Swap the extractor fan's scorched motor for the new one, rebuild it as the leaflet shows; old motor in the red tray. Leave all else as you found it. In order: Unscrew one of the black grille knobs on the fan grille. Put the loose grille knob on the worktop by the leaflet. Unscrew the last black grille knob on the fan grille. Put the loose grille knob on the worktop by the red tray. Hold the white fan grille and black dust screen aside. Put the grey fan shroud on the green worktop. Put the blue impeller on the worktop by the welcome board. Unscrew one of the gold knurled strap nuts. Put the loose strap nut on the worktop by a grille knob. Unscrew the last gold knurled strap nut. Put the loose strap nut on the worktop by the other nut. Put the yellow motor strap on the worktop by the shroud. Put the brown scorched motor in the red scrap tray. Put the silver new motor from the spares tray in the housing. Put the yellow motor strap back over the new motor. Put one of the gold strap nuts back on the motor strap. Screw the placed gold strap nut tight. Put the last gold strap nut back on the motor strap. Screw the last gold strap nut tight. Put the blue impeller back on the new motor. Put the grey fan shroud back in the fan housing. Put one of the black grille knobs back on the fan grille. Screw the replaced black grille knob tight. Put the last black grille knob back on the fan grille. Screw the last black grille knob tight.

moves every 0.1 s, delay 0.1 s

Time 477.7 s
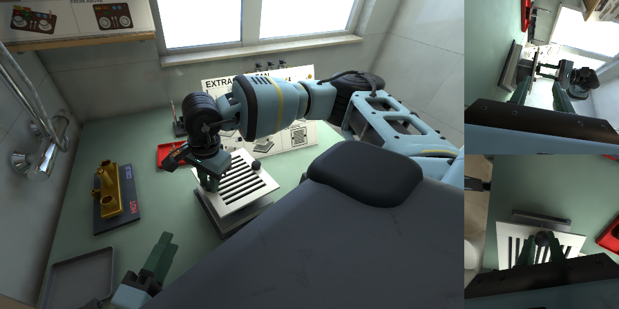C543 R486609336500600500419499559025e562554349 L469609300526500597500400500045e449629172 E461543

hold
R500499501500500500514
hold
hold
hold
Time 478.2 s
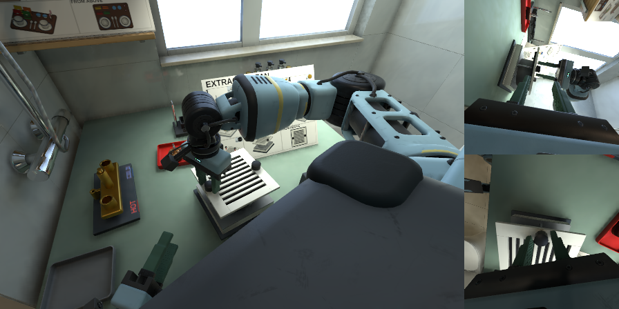C543 R486609336499600500420499560039e562554349 L469609300526500597500400500045e449629172 E461543

R500501499500487500500
R500500499500466500500
R500500500500451500500
R500500500500446500500e499496500
R500500500500446500500
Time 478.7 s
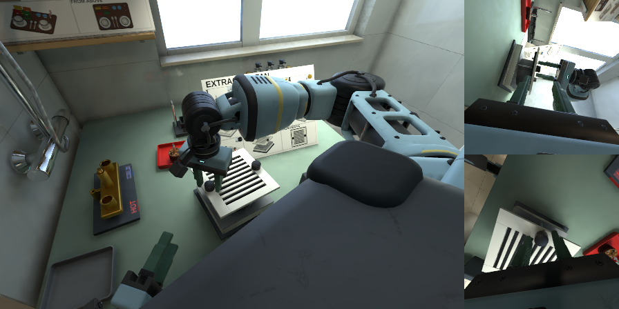C543 R486609336499600500402499522039e562554349 L469609300526500597500400500045e449629172 E461543

R500500500500446500500
R500501500500445500500
R500500500500445500500
R500499500500446500500e500496500
R500500500500446500500
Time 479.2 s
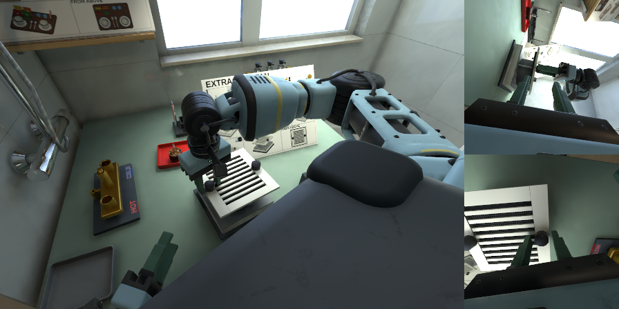C543 R486609336500600500429500429039e562553349 L469609300526500597500400500045e449629172 E461543

R499500500500446501500
R500501500500446500500
R500500500500446500500e500496501
R500500500500446500500
R500499500500446500500
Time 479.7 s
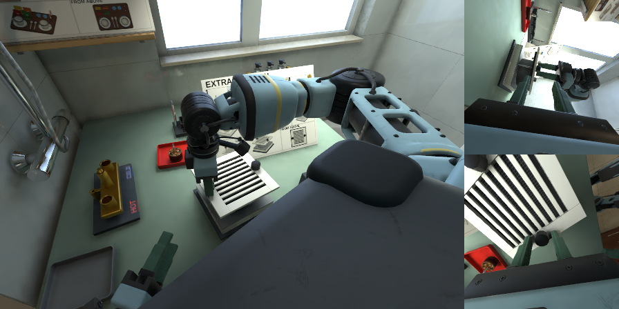C543 R485610336500600500522500402039e561552349 L469609300526500597500400500045e449629172 E461543

R500499500500446500500
R500500500500446500500
R500500500500446500500e501497500
R500500500500446500500
R500500500500445500500
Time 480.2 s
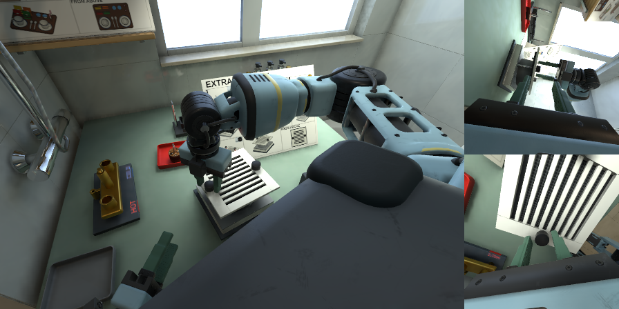C543 R485609336500600500594500466039e561551349 L469609300526500597500400500045e449629172 E461543

R500501500499446500500
R500500500500446500500
R500500500500446500500e500496500
R500500500500446500500
R500499500500446500500
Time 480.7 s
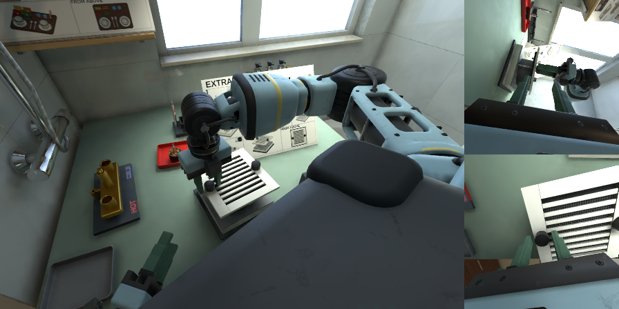C543 R485610336500600500579500562039e561550349 L469609300526500597500400500045e448629172 E461543

R500500500500446500500
R500500500500458500500
R500500500500480500500
R500500500
hold
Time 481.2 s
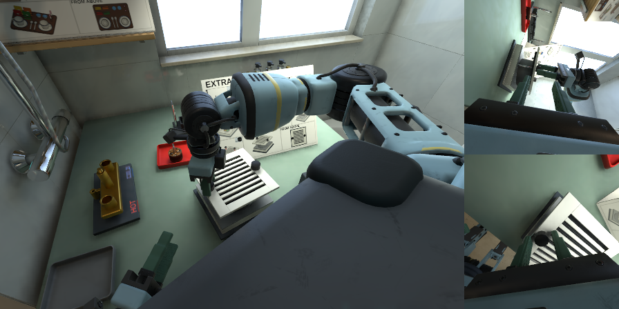C543 R485609336500600500512500599039e561550349 L469609300526500597500400500045e448629172 E461543

R500500500500500500460
hold
hold
hold
R500500500500512500500
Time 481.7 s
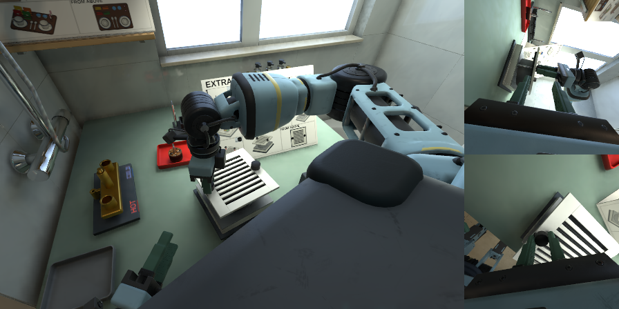C543 R485609336500600500512500599026e561550349 L469609300526500597500400500045e448629172 E461543

R500500500500533500500e500498501
R500500500500549500500
R500500500500554500500
R500500500500554500500
R500500500500554500500e500499500
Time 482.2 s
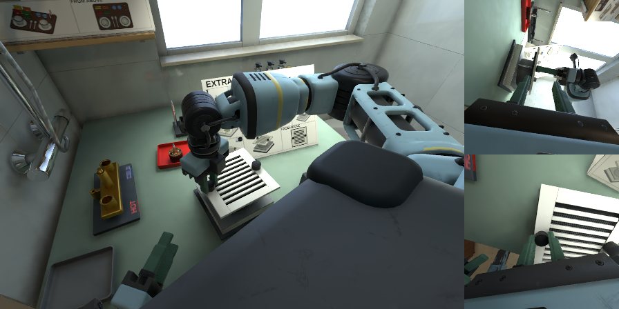C543 R486609336500600500567500574025e562550349 L469609300526500597500400500045e449629172 E461543

R500500500500555500500
R500500500500554500500
R500500500500554500500
R500500500500554500500
R499500500500555500500e499499500
